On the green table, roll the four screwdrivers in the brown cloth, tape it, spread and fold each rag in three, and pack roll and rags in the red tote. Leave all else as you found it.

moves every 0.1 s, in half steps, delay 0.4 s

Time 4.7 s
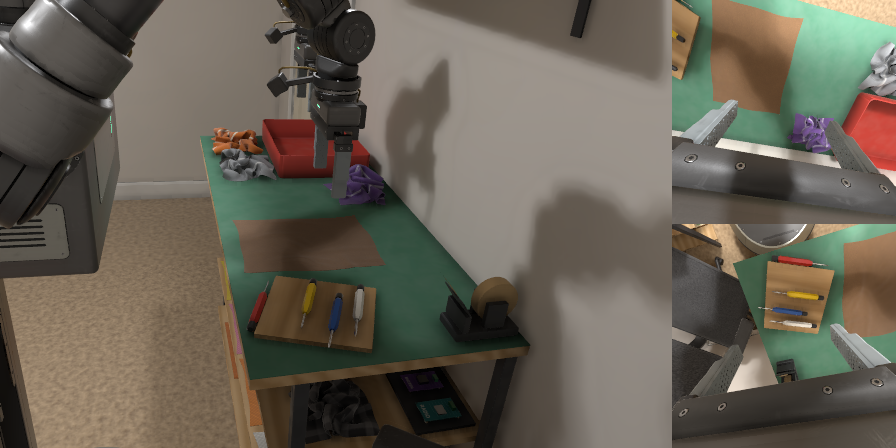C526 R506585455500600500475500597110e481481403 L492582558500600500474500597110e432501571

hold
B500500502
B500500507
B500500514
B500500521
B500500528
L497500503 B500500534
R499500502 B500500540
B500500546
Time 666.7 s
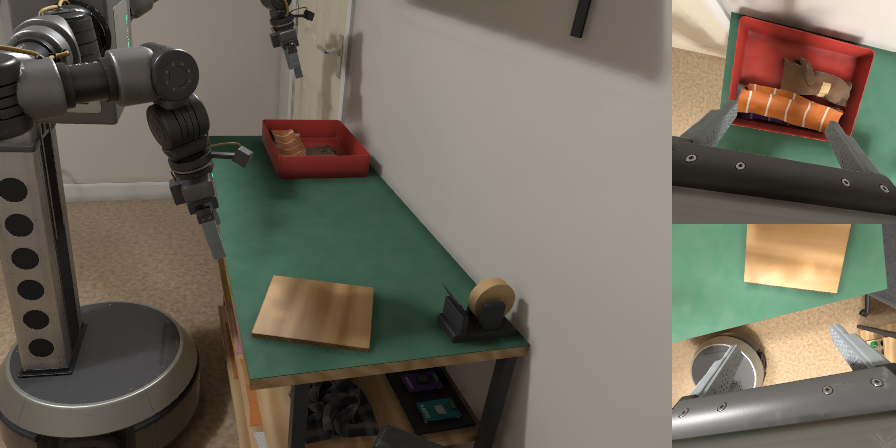C526 R460621468525597507525500403110e394554429 L478591679530595507524500403110e413513713

done
